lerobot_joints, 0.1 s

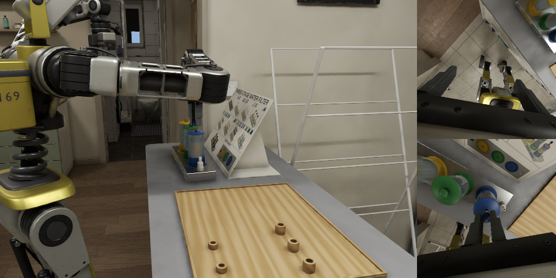R joints 82 36 -74 96 -96 102 49, 465 -149 186, 0 -1 -100, 17 -99 1, 15. L joints 136 49 -101 117 127 -98 68, 320 180 361, 0 0 -100, 0 -100 0, 110. Torso joints 475. Base. Camera -294 -958 414, 69 68 -25, 70 -71 0
{"right_j1.pos": 81.9, "right_j2.pos": 35.5, "right_j3.pos": -74.1, "right_j4.pos": 96.0, "right_j5.pos": -95.9, "right_j6.pos": 101.9, "right_j7.pos": 49.2, "right_grip.pos": 14, "left_j1.pos": 135.8, "left_j2.pos": 49.4, "left_j3.pos": -100.8, "left_j4.pos": 117.1, "left_j5.pos": 127.3, "left_j6.pos": -98.4, "left_j7.pos": 67.7, "left_grip.pos": 100, "t1.pos": 474.6, "forward.pos": 0.0, "left.pos": 0.0, "turn_left.pos": 0.0}

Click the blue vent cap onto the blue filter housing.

{"right_j1.pos": 81.1, "right_j2.pos": 35.6, "right_j3.pos": -74.4, "right_j4.pos": 96.1, "right_j5.pos": -96.5, "right_j6.pos": 101.2, "right_j7.pos": 49.1, "right_grip.pos": 0, "left_j1.pos": 135.8, "left_j2.pos": 49.4, "left_j3.pos": -100.8, "left_j4.pos": 117.1, "left_j5.pos": 127.3, "left_j6.pos": -98.4, "left_j7.pos": 67.7, "left_grip.pos": 100, "t1.pos": 474.6, "forward.pos": 0.0, "left.pos": 0.0, "turn_left.pos": 0.0}
